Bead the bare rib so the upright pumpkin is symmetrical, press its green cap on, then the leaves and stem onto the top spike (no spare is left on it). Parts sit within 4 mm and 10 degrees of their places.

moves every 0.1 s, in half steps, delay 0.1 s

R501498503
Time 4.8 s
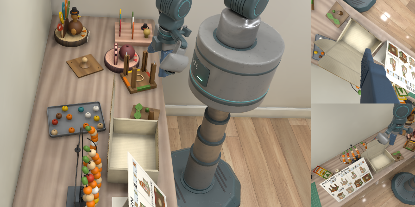C544 R529699485500600500535500407090e577570536

E510505
E535517
E568533
E593545
E598548
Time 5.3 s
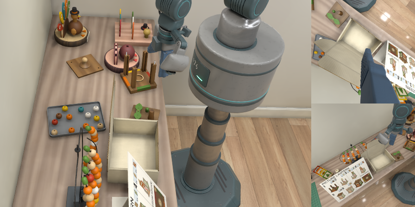C544 R529699485500600500535500407090e577570536

E580539
hold
hold
hold
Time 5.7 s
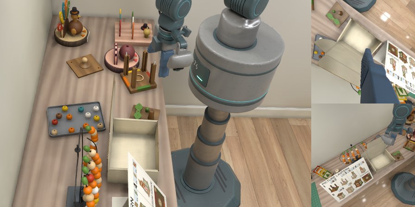C544 R529699485500600500535500407090e577570536

hold
hold
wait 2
B501502500
B504509500
